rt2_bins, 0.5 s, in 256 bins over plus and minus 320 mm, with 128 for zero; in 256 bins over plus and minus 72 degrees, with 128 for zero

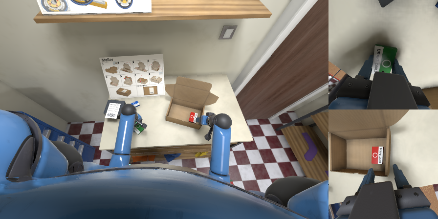R 464 -172 106, 42 15 -90, 6 -99 -14, 55. L 400 246 15, 0 0 -100, 81 -59 0, 54. Base. Head 8 60. Camera 104 22 825, 49 6 -87, 14 -99 1

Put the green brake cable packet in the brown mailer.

0 128 128 128 128 128 128 106 131 121 138 128 128 127 125 128 128 128 128 128
